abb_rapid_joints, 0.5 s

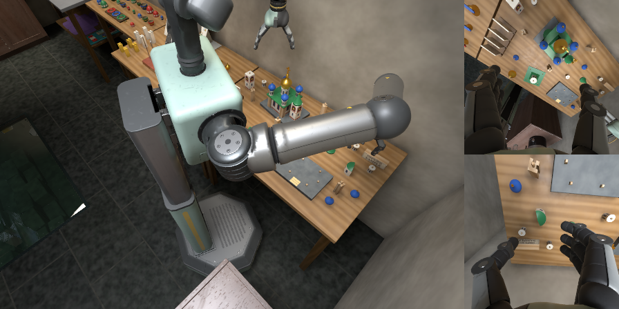R joints 104 18 -127 73 -63 21 26, 633 -169 994, 0 -1 -100, -51 86 -1, 71, tips 0 -49 145, 23 40 146, 0 40 146, -23 40 146. L joints 151 46 -137 117 -75 35 -64, 455 299 1222, 0 0 -100, 84 -54 0, 126, tips 0 76 145, 23 -74 147, 0 -74 147, -23 -74 147. Torso joints 835. Base. Camera -33 -574 1865, 16 54 -82, 93 -36 -5
T_ROB_R: MoveAbsJ [103.7,17.5,-126.6,72.9,-62.5,21.4,25.6], vmax, fine, tool0;
T_ROB_R: g_MoveTo 71.0;
T_ROB_R: Set_thumb [0.0,-49.1,144.8];
T_ROB_R: Set_index [23.0,39.6,146.4];
T_ROB_R: Set_middle [0.0,39.6,146.4];
T_ROB_R: Set_ring [-23.0,39.6,146.4];
T_ROB_L: MoveAbsJ [150.7,46.3,-136.6,117.3,-75.5,34.6,-64.3], vmax, fine, tool0;
T_ROB_L: g_MoveTo 126.1;
T_ROB_L: Set_thumb [0.0,75.7,144.9];
T_ROB_L: Set_index [23.0,-74.1,146.5];
T_ROB_L: Set_middle [0.0,-74.1,146.5];
T_ROB_L: Set_ring [-23.0,-74.1,146.5];
Set_torso [834.6];
Set_base [0.0,0.0,0.0];

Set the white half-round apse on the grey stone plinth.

T_ROB_R: MoveAbsJ [91.0,15.0,-125.4,62.7,-58.2,15.8,11.6], vmax, fine, tool0;
T_ROB_R: g_MoveTo 45.6;
T_ROB_R: Set_thumb [0.0,-34.6,143.9];
T_ROB_R: Set_index [23.0,31.9,145.9];
T_ROB_R: Set_middle [0.0,31.9,145.9];
T_ROB_R: Set_ring [-23.0,32.0,145.9];
T_ROB_L: MoveAbsJ [150.6,46.4,-136.6,117.4,-75.5,34.5,-64.2], vmax, fine, tool0;
Set_base [-0.1,0.2,0.0];
